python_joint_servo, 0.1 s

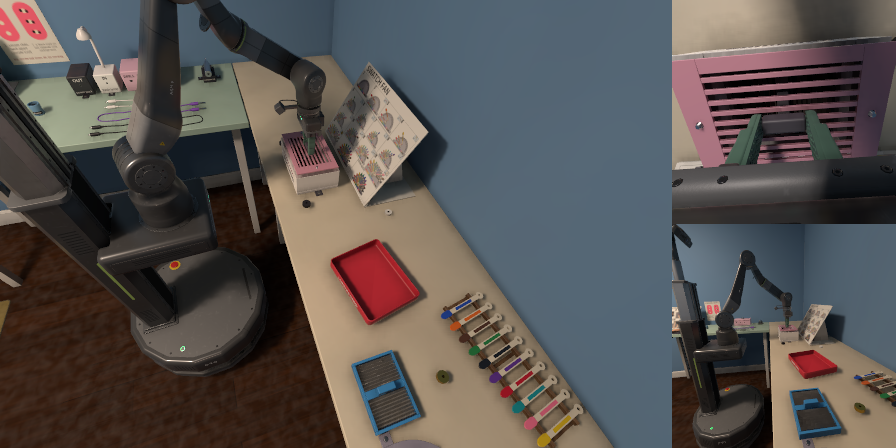R joints -15 33 92 0 55 17, 522 56 105, 0 -1 -100, 4 100 -1, 43. Torso joints 411. Base. Camera 255 -737 749, 28 56 -78, 93 -37 7
arm.servo_j([-0.264, 0.582, 1.605, -0.006, 0.956, 0.303])
arm.gripper.move(0.043)
torso.move(0.411)
base.move(0.000, 0.000, 0.000)

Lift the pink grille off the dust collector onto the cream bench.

arm.servo_j([-0.305, 0.550, 1.575, -0.006, 1.016, 0.344])
arm.gripper.move(0.033)
